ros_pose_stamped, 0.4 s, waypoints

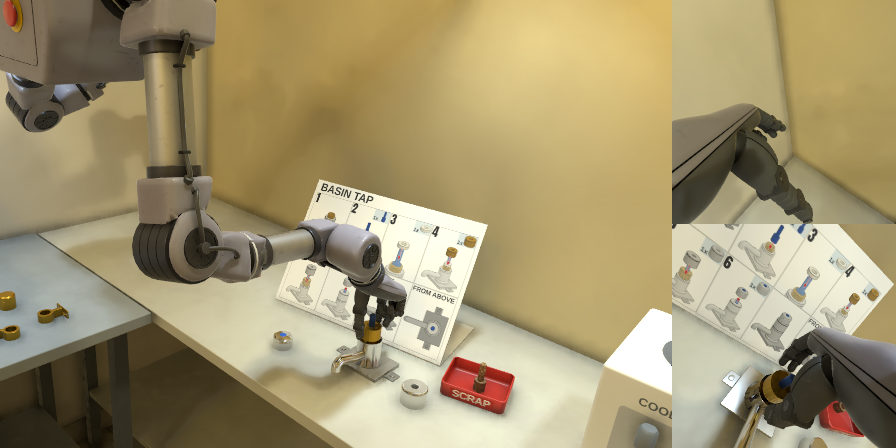R 390 -353 87, 0 0 -100, 100 5 0, 59, tips 15 10 124, 24 83 125, 5 83 125, -11 40 66, -27 38 59. L 536 447 427, 46 -18 -87, -52 -85 -10, 96, tips 15 12 123, 26 -105 124, 5 -106 125, -16 -106 122, -40 -102 103. Base. Camera -436 -921 671, 72 59 -36, 66 -75 8
right_pose: {position: {x: 0.3904, y: -0.3535, z: 0.0868}, orientation: {x: -0.691, y: -0.723, z: 0.000, w: 0.000}}
right_gripper: {position: 0.0586}
right_thumb: {thumb_x: 0.0146, thumb_y: 0.0097, thumb_z: 0.1239}
right_index: {index_x: 0.0238, index_y: 0.0832, index_z: 0.1254}
right_middle: {middle_x: 0.0050, middle_y: 0.0834, middle_z: 0.1254}
right_ring: {ring_x: -0.0113, ring_y: 0.0404, ring_z: 0.0658}
right_little: {little_x: -0.0271, little_y: 0.0381, little_z: 0.0591}
left_pose: {position: {x: 0.5360, y: 0.4467, z: 0.4267}, orientation: {x: 0.928, y: -0.274, z: 0.253, w: 0.021}}
left_gripper: {position: 0.0960}
left_thumb: {thumb_x: 0.0150, thumb_y: 0.0120, thumb_z: 0.1231}
left_index: {index_x: 0.0259, index_y: -0.1054, index_z: 0.1244}
left_middle: {middle_x: 0.0050, middle_y: -0.1062, middle_z: 0.1253}
left_ring: {ring_x: -0.0161, ring_y: -0.1063, ring_z: 0.1217}
left_little: {little_x: -0.0397, little_y: -0.1020, little_z: 0.1032}
base: {forward: 0.0000, left: 0.0000, turn_left: 0.000}

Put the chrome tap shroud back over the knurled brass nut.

right_pose: {position: {x: 0.3901, y: -0.3560, z: 0.1341}, orientation: {x: -0.689, y: -0.724, z: 0.000, w: 0.000}}
right_gripper: {position: 0.0589}
right_thumb: {thumb_x: 0.0147, thumb_y: 0.0093, thumb_z: 0.1240}
right_index: {index_x: 0.0238, index_y: 0.0842, index_z: 0.1254}
right_middle: {middle_x: 0.0050, middle_y: 0.0839, middle_z: 0.1253}
right_ring: {ring_x: -0.0116, ring_y: 0.0410, ring_z: 0.0651}
right_little: {little_x: -0.0274, little_y: 0.0380, little_z: 0.0592}
left_pose: {position: {x: 0.5359, y: 0.4466, z: 0.4266}, orientation: {x: 0.928, y: -0.273, z: 0.253, w: 0.021}}
base: {forward: -0.0001, left: -0.0001, turn_left: 0.000}
